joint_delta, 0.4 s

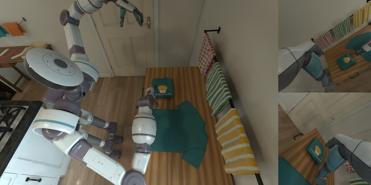R joints 98 29 -81 120 54 -46 -9, 587 194 962, 43 24 -87, -14 97 20, 119, tips 21 -14 152, 30 130 154, 6 130 154. L joints 77 122 -14 114 119 -78 13, 413 530 1401, 0 0 -100, -100 0 0, 119, tips 21 14 152, 30 -130 154, 6 -130 154. Torso joints 434. Base. Camera 610 -421 1886, -14 57 -81, 99 8 -12

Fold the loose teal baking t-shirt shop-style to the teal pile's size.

R467489524486625378538500t500500500i500500500m500500500 B500500500
